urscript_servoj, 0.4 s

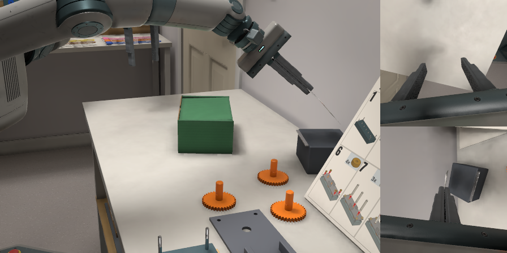R joints 113 -5 -117 57 -97 45 -31, 880 141 204, 74 20 -64, -62 -18 -77, 0. L joints 143 81 -112 134 114 -106 20, 358 420 178, 4 3 -100, -58 -82 -5, 80. Torso joints 529. Base. Camera 888 -934 501, -25 90 -36, 96 27 1
servoj([1.9658, -0.0959, -2.0454, 1.0007, -1.6993, 0.7882, -0.5336]) # right
rq_move(255) # right
servoj([2.4888, 1.4121, -1.9568, 2.3456, 1.9871, -1.8438, 0.3423]) # left
rq_move(95) # left
set_torso([0.529])
set_base([0.000, 0.000, 0.0000])

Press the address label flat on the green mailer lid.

servoj([1.9997, -0.0935, -2.0277, 1.0128, -1.6760, 0.8143, -0.5440]) # right
servoj([2.4354, 1.3438, -1.9702, 2.2618, 1.9567, -1.7904, 0.2222]) # left
rq_move(174) # left
set_base([0.000, 0.000, 0.0001])
